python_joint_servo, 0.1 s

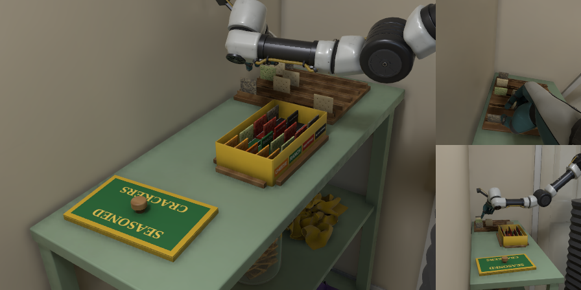R joints 41 16 50 -34 -89 124, 545 -529 109, 34 -29 -90, -59 -81 4, 4, tips 15 33 124, 16 61 126, 6 44 74, -10 40 66, -22 39 59. Torso joints 428. Base. Camera 322 679 589, 23 -83 -50, -97 -24 -5
arm.servo_j([0.714, 0.287, 0.874, -0.590, -1.548, 2.166])
arm.gripper.move(0.004)
arm.move_thumb(0.015, 0.033, 0.124)
arm.move_index(0.016, 0.061, 0.126)
arm.move_middle(0.006, 0.044, 0.074)
arm.move_ring(-0.010, 0.040, 0.066)
arm.move_little(-0.022, 0.039, 0.059)
torso.move(0.428)
base.move(0.000, 0.000, 0.000)

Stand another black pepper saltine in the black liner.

arm.servo_j([0.717, 0.284, 0.871, -0.592, -1.548, 2.167])
arm.gripper.move(0.005)
arm.move_index(0.015, 0.061, 0.126)
base.move(-0.021, -0.031, 0.046)
